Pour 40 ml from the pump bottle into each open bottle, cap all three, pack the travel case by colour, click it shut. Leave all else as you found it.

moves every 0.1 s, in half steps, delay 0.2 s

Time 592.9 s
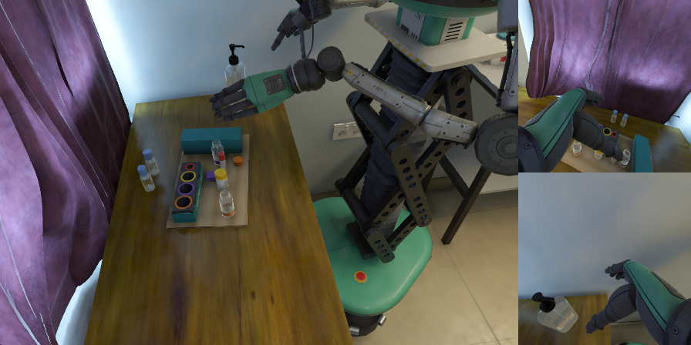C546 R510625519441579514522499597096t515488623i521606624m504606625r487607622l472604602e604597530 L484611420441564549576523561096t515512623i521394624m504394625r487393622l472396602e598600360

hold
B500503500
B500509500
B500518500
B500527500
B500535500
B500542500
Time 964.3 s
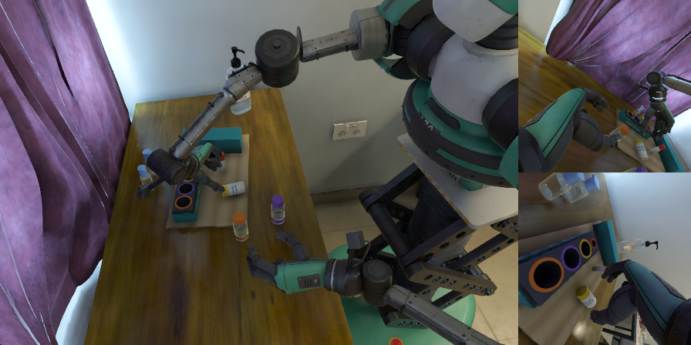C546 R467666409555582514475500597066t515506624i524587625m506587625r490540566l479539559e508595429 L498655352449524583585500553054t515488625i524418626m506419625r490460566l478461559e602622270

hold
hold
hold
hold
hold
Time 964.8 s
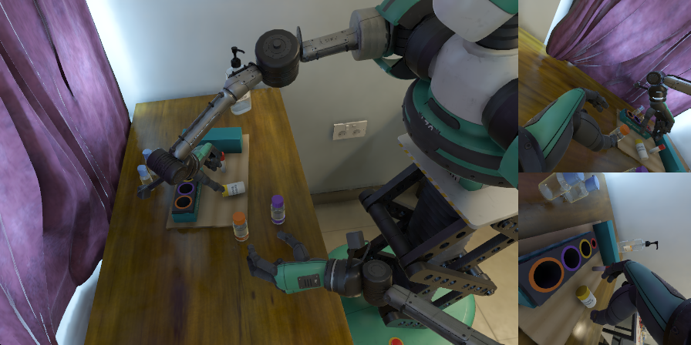C546 R467666409555582514475500597066t515506624i524587625m506587625r490540566l479539559e508595429 L498655352449524583585500553054t515488625i524418626m506419625r490460566l478461559e602622270

hold
hold
hold
hold
hold
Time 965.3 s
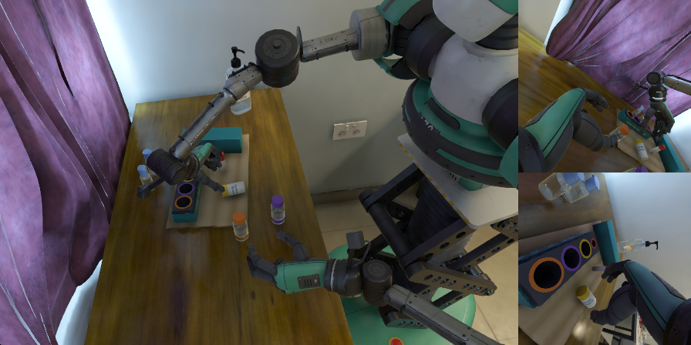C546 R467666409555582514475500597066t515506624i524587625m506587625r490540566l479539559e508595429 L498655352449524583585500553054t515488625i524418626m506419625r490460566l478461559e602622270

hold
hold
hold
hold
hold
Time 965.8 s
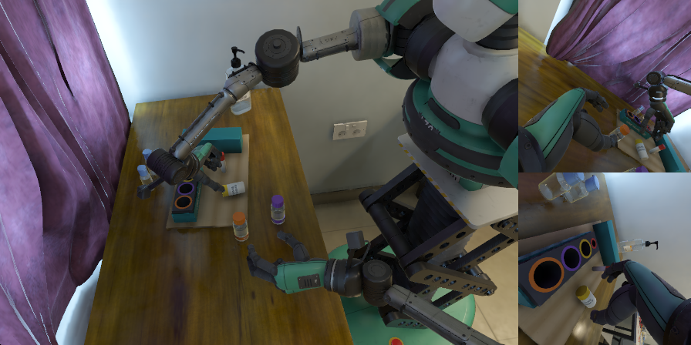C546 R467666409555582514475500597066t515506624i524587625m506587625r490540566l479539559e508595429 L498655352449524583585500553054t515488625i524418626m506419625r490460566l478461559e602622270

hold
hold
hold
hold
hold
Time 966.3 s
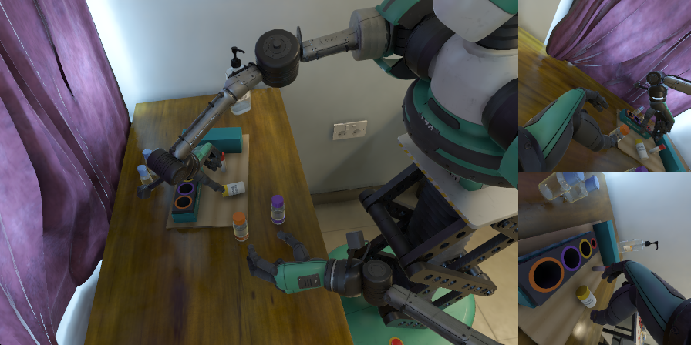C546 R467666409555582514475500597066t515506624i524587625m506587625r490540566l479539559e508595429 L498655352449524583585500553054t515488625i524418626m506419625r490460566l478461559e602622270

hold
hold
hold
hold
hold
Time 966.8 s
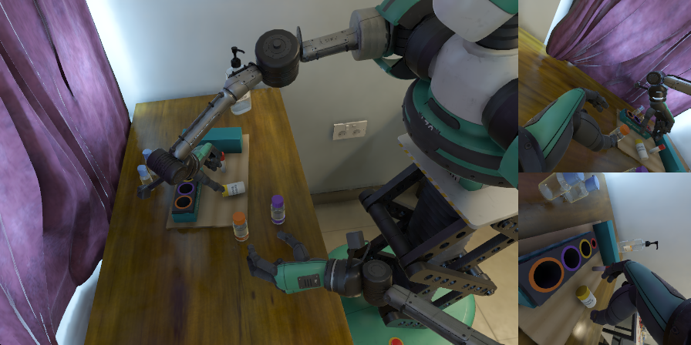C546 R467666409555582514475500597066t515506624i524587625m506587625r490540566l479539559e508595429 L498655352449524583585500553054t515488625i524418626m506419625r490460566l478461559e602622270

hold
hold
hold
hold
hold
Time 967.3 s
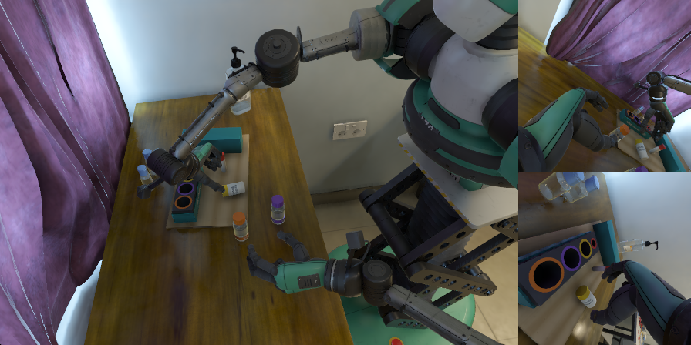C546 R467666409555582514475500597066t515506624i524587625m506587625r490540566l479539559e508595429 L498655352449524583585500553054t515488625i524418626m506419625r490460566l478461559e602622270

hold
hold
hold
hold
hold
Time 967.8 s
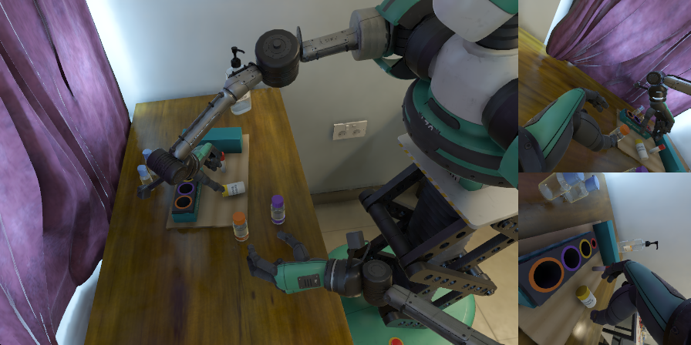C546 R467666409555582514475500597066t515506624i524587625m506587625r490540566l479539559e508595429 L498655352449524583585500553054t515488625i524418626m506419625r490460566l478461559e602622270

hold
hold
hold
hold
hold
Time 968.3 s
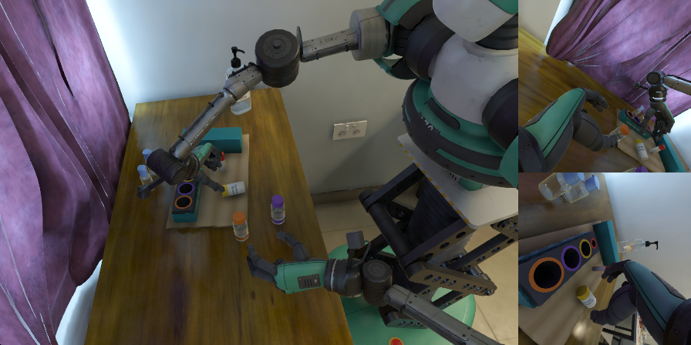C546 R467666409555582514475500597066t515506624i524587625m506587625r490540566l479539559e508595429 L498655352449524583585500553054t515488625i524418626m506419625r490460566l478461559e602622270

hold
hold
hold
hold
hold
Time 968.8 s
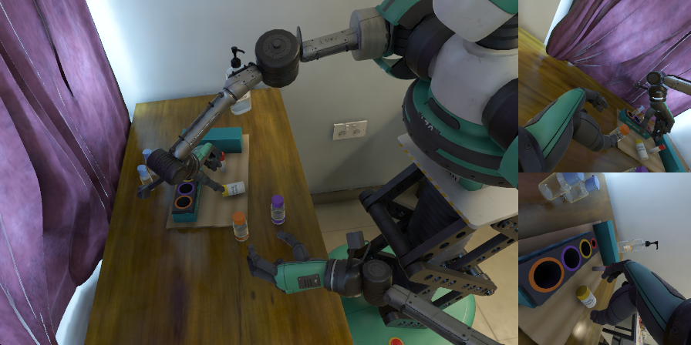C546 R467666409555582514475500597066t515506624i524587625m506587625r490540566l479539559e508595429 L498655352449524583585500553054t515488625i524418626m506419625r490460566l478461559e602622270

hold
hold
hold
hold
hold
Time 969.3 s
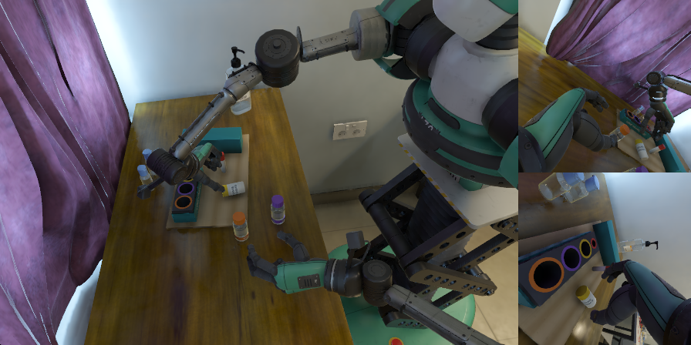C546 R467666409555582514475500597066t515506624i524587625m506587625r490540566l479539559e508595429 L498655352449524583585500553054t515488625i524418626m506419625r490460566l478461559e602622270

hold
hold
hold
hold
hold
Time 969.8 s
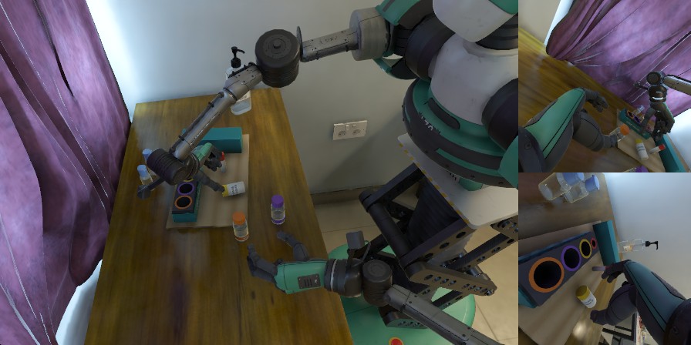C546 R467666409555582514475500597066t515506624i524587625m506587625r490540566l479539559e508595429 L498655352449524583585500553054t515488625i524418626m506419625r490460566l478461559e602622270

hold
hold
R503518503t500502500i500498500m500498500
R507536504500502500500t500505500i500494500m500495500
R510546503
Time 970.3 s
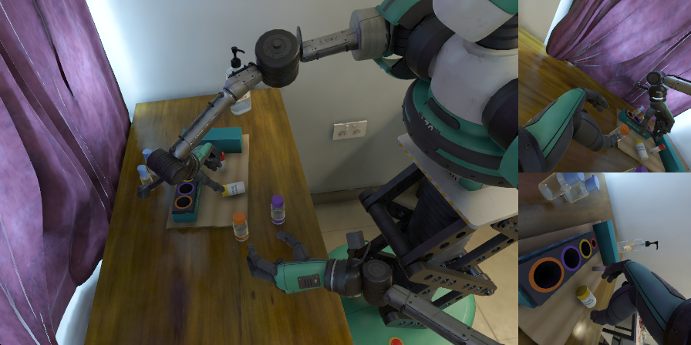C546 R467667410555582514475500597066t515506624i524587625m506587625r490540566l479539559e508596429 L498655352449524583585500553054t515488625i524418626m506419625r490460566l478461559e602622270

R508546502t500505500i500494500m500495500
R508542502t500504500m500496500
R508532502m500498500
R504518501t500511499i499494500m500495499r500500498l500500498
Rt500501500i500499500m500499500r499500500l501500500
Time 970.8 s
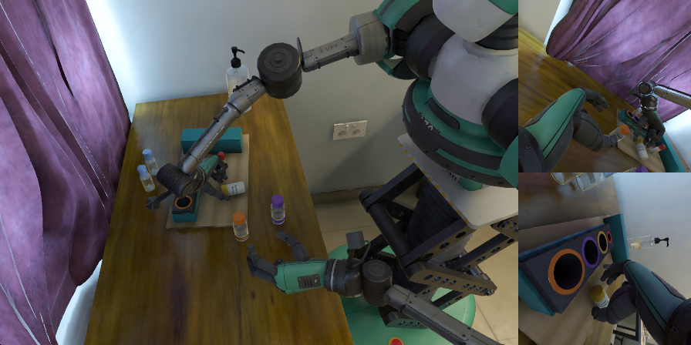C546 R470679410556582513476500597052t515513624i524579625m506580625r490540566l479539559e509603428 L498655352449524583585500553054t515488625i524418626m506419625r490460566l478461559e602622270

Ri500501500r500500501l500500501
hold
hold
hold
hold
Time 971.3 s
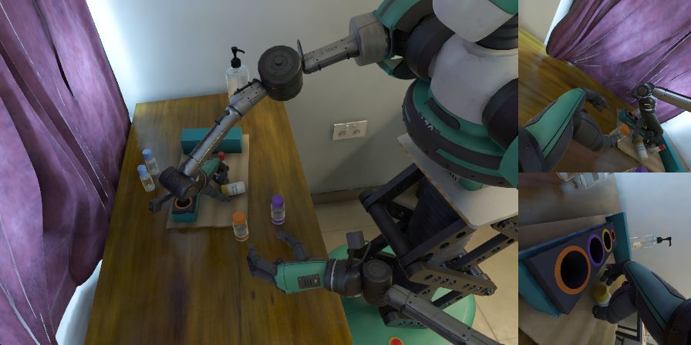C546 R470679410556582513476500597050t515515624i524579625m506579625r490540566l478539560e509603427 L498655352449524583585500553054t515488625i524418626m506419625r490460566l478461559e602622270

Rt500501500i500499500m500499500
Rt500505500i500495500m500495500
hold
Rt500505500i500495500m501495500
Rt500504500i500495500m501495500
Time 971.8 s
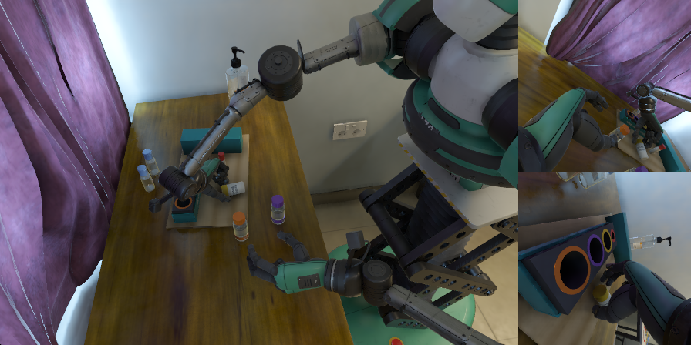C546 R470679410556582513476500597045t515517624i524576625m506576625r490540566l478539560e509603428 L498655352449524583585500553054t515488625i524418626m506419625r490460566l478461559e602622270

Rt500504500i500495500m500495500
Rt500504500i500495500m500495500
Rt500504500i500495500m500495500
Rt500504500i500495500m500495500
Rt500505500i500495500m500495500
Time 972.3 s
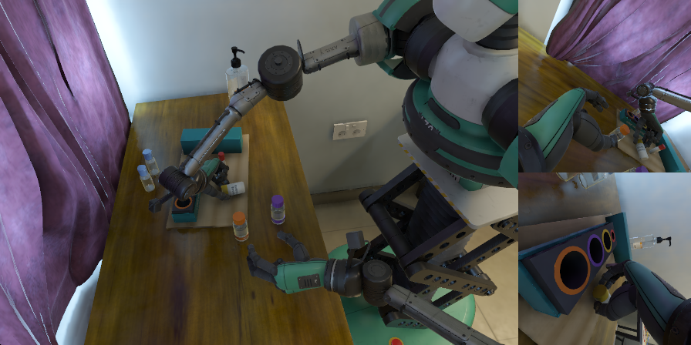C546 R470679410556582513476500597030t515523625i524568625m506568625r490540566l478539560e509603428 L498655352449524583585500553054t515488625i524418626m506419625r490460566l478461559e602622270

Rt500503500i500499500m500499500
Rt500508498i499498499m500498499r500500498l501500499
Rt501513497i499496499m500496498r500500497l501500497
Rt501514496i499494498m499494497
Ri499492498m499492497r500500497l501500497
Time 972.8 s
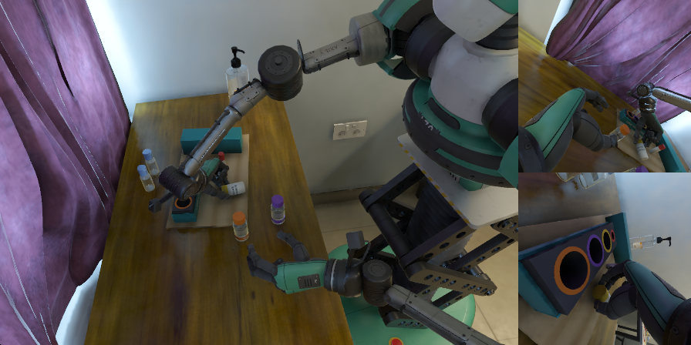C546 R470679410556582513476500597027t515525625i524567626m507566626r490540565l479539559e509603428 L498655352449524583585500553054t515488625i524418626m506419625r490460566l478461559e602622270

Rt501513497r500500497l500500498
Rl500500498
Rr500500497l500500498
hold
Rm500494498r499500497l500501498
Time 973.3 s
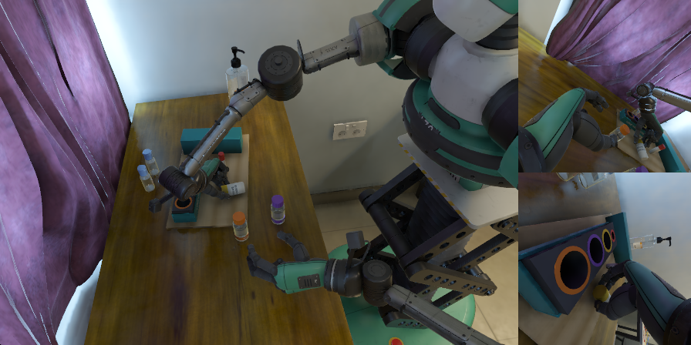C546 R470679410556582513476500597026t515525624i524566625m506565625r491540561l479539555e509603428 L498655352449524583585500553054t515488625i524418626m506419625r490460566l478461559e602622270

hold
hold
Rr500501498l500501498
hold
hold
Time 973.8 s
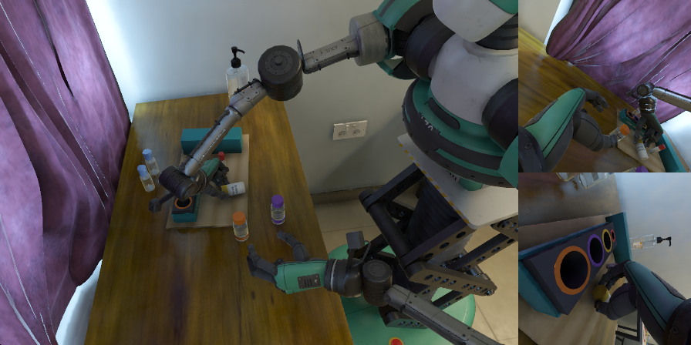C546 R470679410556582513476500597026t515525624i524566625m506565625r490540558l478541552e509603428 L498655352449524583585500553054t515488625i524418626m506419625r490460566l478461559e602622270

R502488501r500502499l500501499
R502470501
R500460500
R500458500
R502460501e493470510
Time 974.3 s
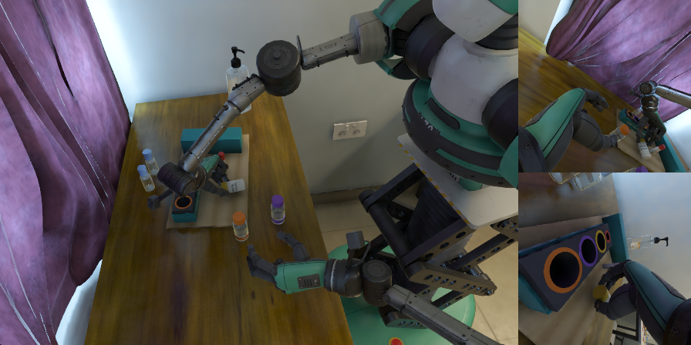C546 R470675410555582514476500597026t515525624i524566625m506565625r490542556l478542551e508601429 L498655352449524583585500553054t515488625i524418626m506419625r490460566l478461559e602622270

R502464501
R500476500
hold
hold
hold
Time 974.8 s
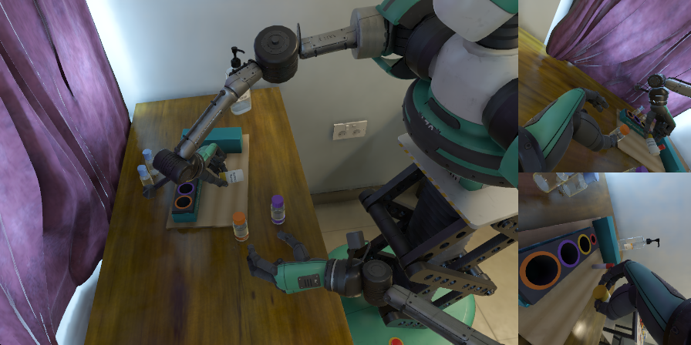C546 R470667410555582513476500597026t515525624i524566625m506565625r490543556l478542551e507595433 L498655352449524583585500553054t515488625i524418626m506419625r490460566l478461559e602622270

hold
hold
hold
hold
hold
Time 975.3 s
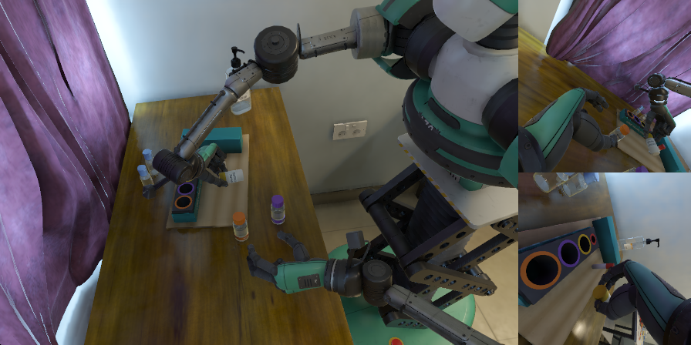C546 R470667410556582514476500597026t515525624i524566625m506565625r490543556l478542551e507595432 L498655352449524583585500553054t515488625i524418626m506419625r490460566l478461559e602622270

hold
Rt500514497
hold
hold
hold
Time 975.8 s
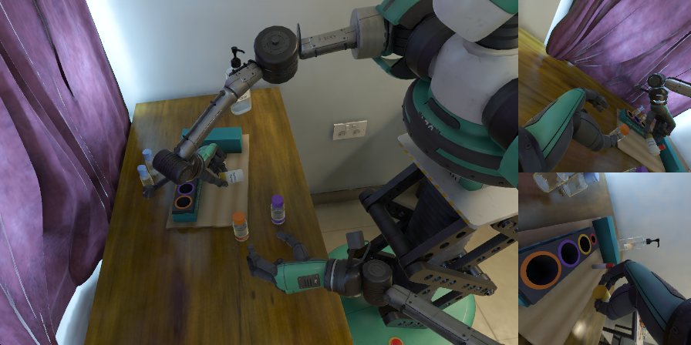C546 R470667410556582514476500597026t515525624i524566625m506566625r490543556l478542551e507595432 L498655352449524583585500553054t515488625i524418626m506419625r490460566l478461559e602622270

hold
hold
hold
hold
hold
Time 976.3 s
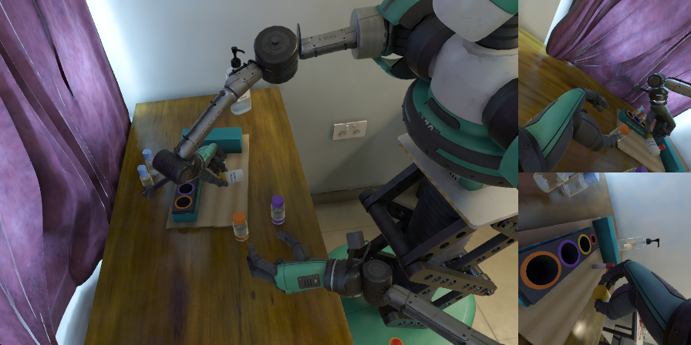C546 R470667410556582514476500597026t515525624i524566625m506566625r490543556l478542551e507595432 L498655352449524583585500553054t515488625i524418626m506419625r490460566l478461559e602622270

hold
hold
hold
hold
hold
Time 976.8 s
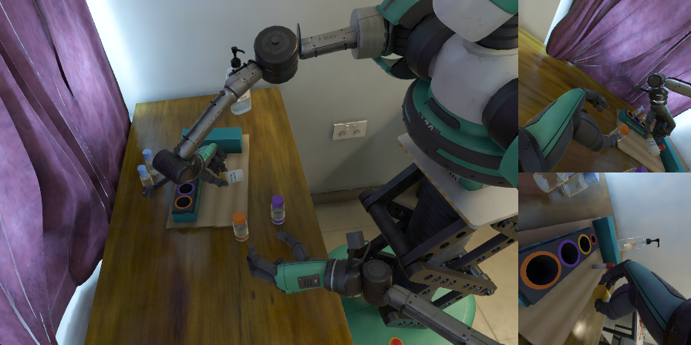C546 R470667410556582514476500597026t515525624i524566625m506566625r490543556l478542551e507595432 L498655352449524583585500553054t515488625i524418626m506419625r490460566l478461559e602622270

hold
hold
hold
hold
hold
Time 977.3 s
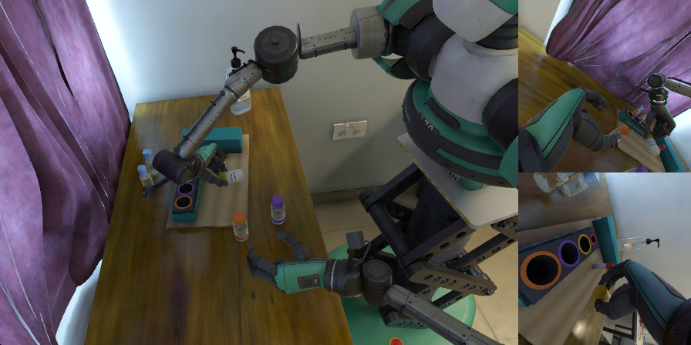C546 R470667410556582514476500597026t515525624i524566625m506566625r490543556l478542551e507595432 L498655352449524583585500553054t515488625i524418626m506419625r490460566l478461559e602622270

hold
hold
hold
hold
hold
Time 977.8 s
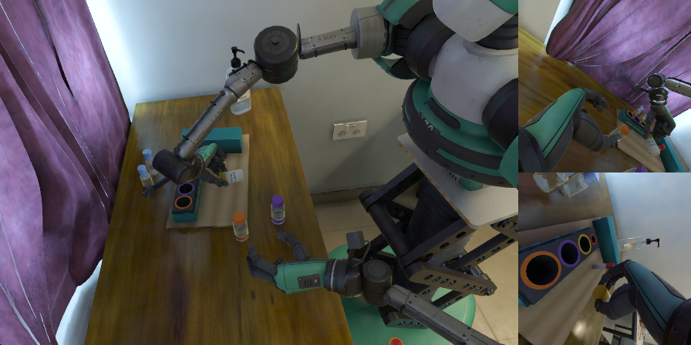C546 R470667410556582514476500597026t515525624i524566625m506566625r490543556l478542551e507595432 L498655352449524583585500553054t515488625i524418626m506419625r490460566l478461559e602622270

hold
hold
hold
hold
hold
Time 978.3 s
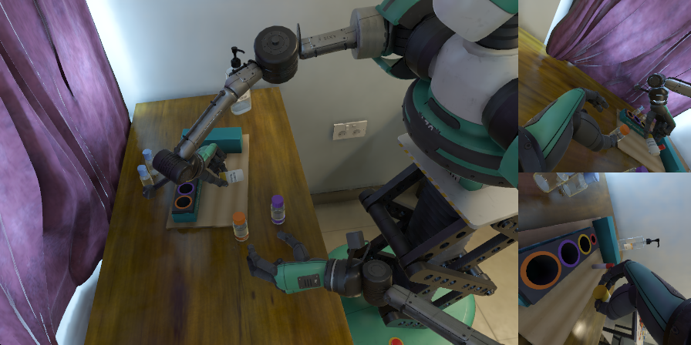C546 R470667410556582514476500597026t515525624i524566625m506566625r490543556l478542551e507595432 L498655352449524583585500553054t515488625i524418626m506419625r490460566l478461559e602622270

hold
hold
hold
hold
hold
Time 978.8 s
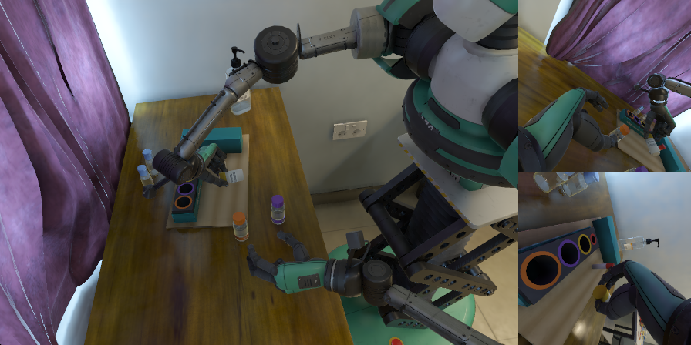C546 R470667410556582514476500597026t515525624i524566625m506566625r490543556l478542551e507595432 L498655352449524583585500553054t515488625i524418626m506419625r490460566l478461559e602622270

hold
hold
hold
hold
hold
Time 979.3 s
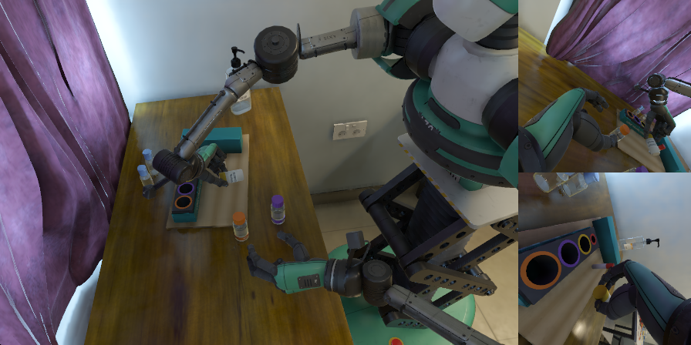C546 R470667410556582514476500597026t515525624i524566625m506566625r490543556l478542551e507595432 L498655352449524583585500553054t515488625i524418626m506419625r490460566l478461559e602622270

hold
hold
Rt502514497
hold
hold
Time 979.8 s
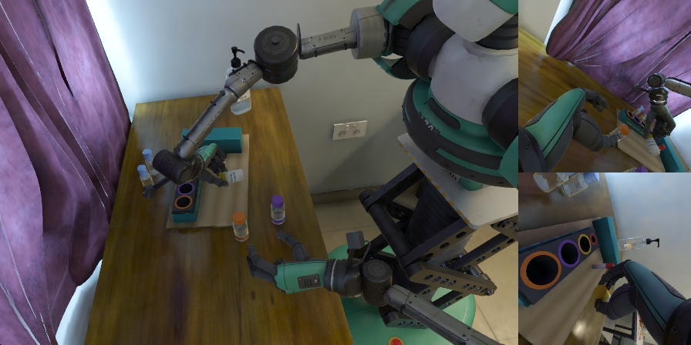C546 R470667410556582514476500597026t515525624i524566625m506566625r490543556l478542551e507595432 L498655352449524583585500553054t515488625i524418626m506419625r490460566l478461559e602622270

hold
hold
hold
hold
hold
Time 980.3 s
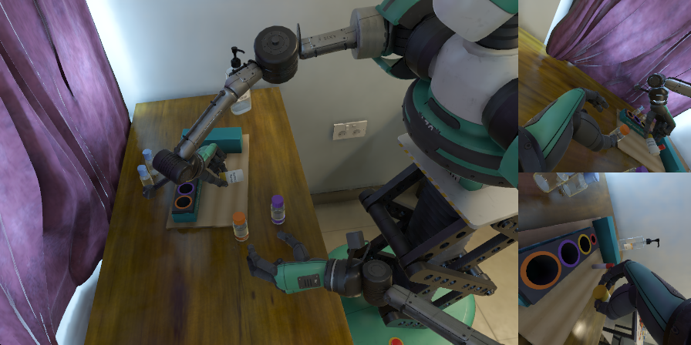C546 R470667410556582514476500597026t515525625i524566625m506566625r490543556l478542551e507595432 L498655352449524583585500553054t515488625i524418626m506419625r490460566l478461559e602622270

hold
hold
hold
R493474502489492518500e494454544
R487450503476484535500e494418588
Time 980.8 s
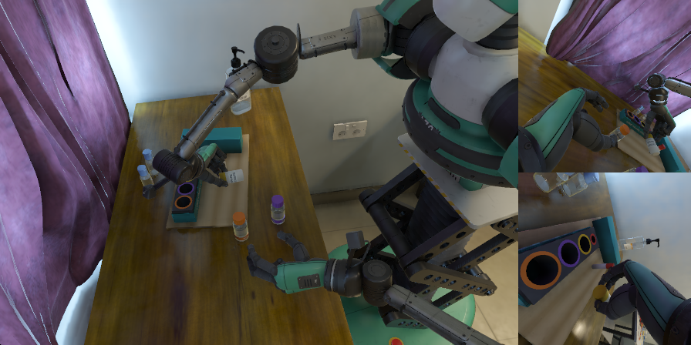C546 R470667410556582514476500597026t515525625i524566625m506566625r490543556l478542551e507595432 L498655352449524583585500553054t515488625i524418626m506419625r490460566l478461559e602622270

R485438508467480545500e504416611
R484444512466478549500e517436617
R481458516463476550500e529462620
R478476519464474548500e538488618
R473484524463476550500e544500610
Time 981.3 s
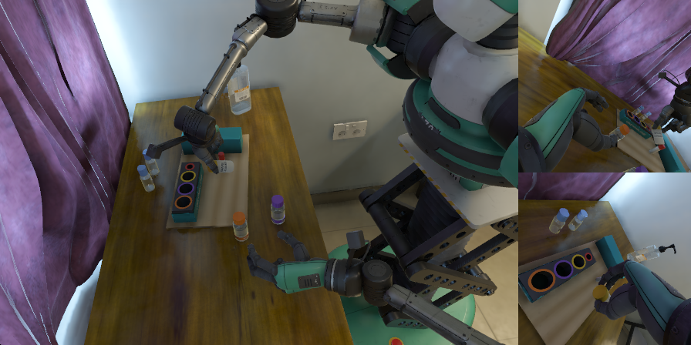C546 R463654412516598494456513589026t515525625i524566625m506566625r490543556l478542551e510577461 L498655352449524583585500553054t515488625i524418626m506419625r490460566l478461559e602622270

R474492526463476550500
R474496528463476550500
R472496527463476552500
R470498527463476552500
R470502527465476551500
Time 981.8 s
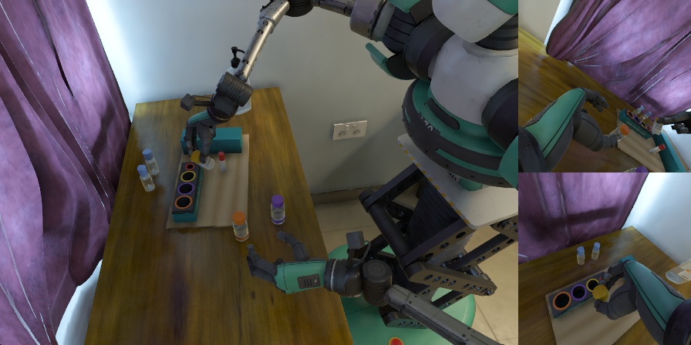C546 R455651417479590463433514573026t515525625i524566625m506566625r490543556l478542551e521580485 L498655352449524583585500552054t515488625i524418626m506419625r490460566l478461559e602622270

R471514521469480545500
R473526513472482540500
R478534504479486531500
R484534500486490521500e502536499
R490522497493494510500
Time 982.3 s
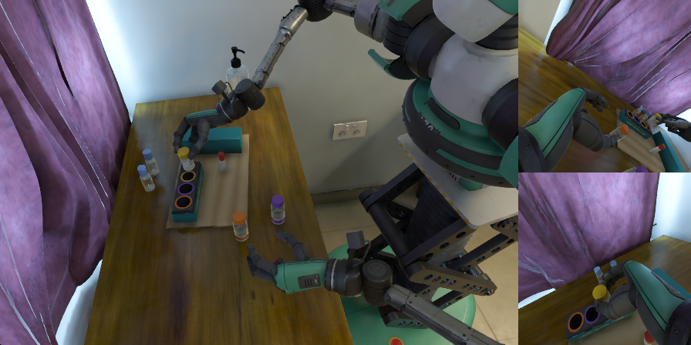C546 R446653421456559432416500555026t515525625i524566625m506566625r490543556l478542551e535591499 L498655352449524583585500553054t515488625i524418626m506419625r490460566l478461559e602622270

hold
hold
hold
Rt500514496i499492498
hold
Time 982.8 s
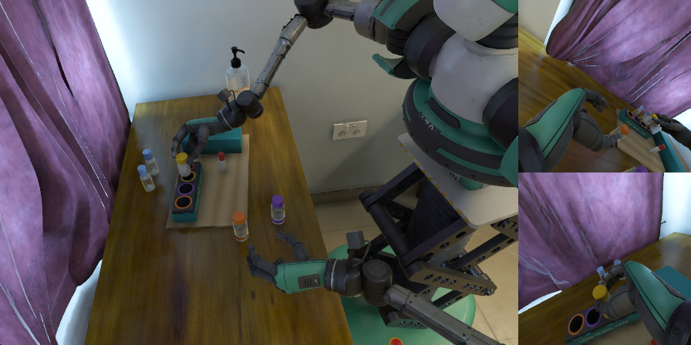C546 R444656420455554429415497552026t515525625i524566625m506566625r490543556l478542551e535595499 L498655352449524583585500553054t515488625i524418626m506419625r490460566l478461559e602622270

hold
hold
hold
hold
hold
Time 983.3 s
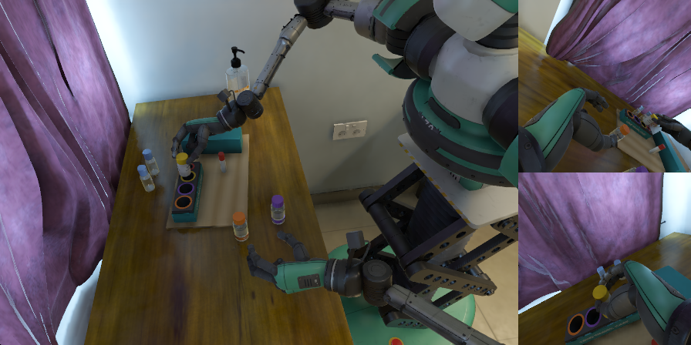C546 R444656420455554429415497552026t514525624i524566625m506566625r490543556l478542551e535595499 L498655352449524583585500553054t515488625i524418626m506419625r490460566l478461559e602622270

hold
hold
hold
hold
hold
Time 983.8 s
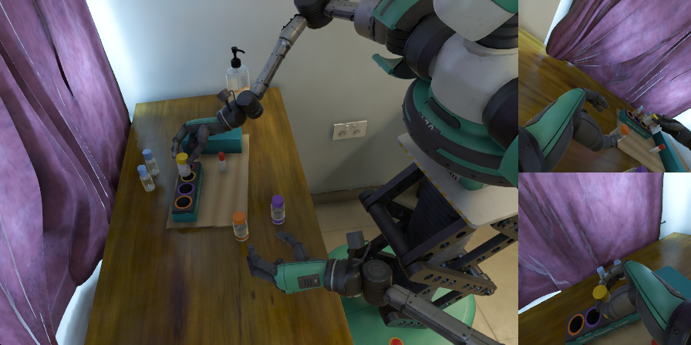C546 R444656420455554429415497552026t514525624i524566625m506566625r490543556l478542551e535595499 L498655352449524583585500553054t515488625i524418626m506419625r490460566l478461559e602622270

hold
Rt502514497
hold
hold
hold
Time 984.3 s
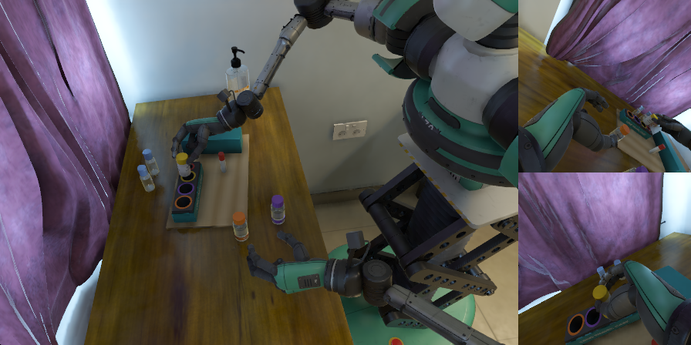C546 R444656420455554429415497552026t514525624i524566625m506566625r490543556l478542551e535595499 L498655352449524583585500553054t515488625i524418626m506419625r490460566l478461559e602622270

hold
hold
hold
hold
hold
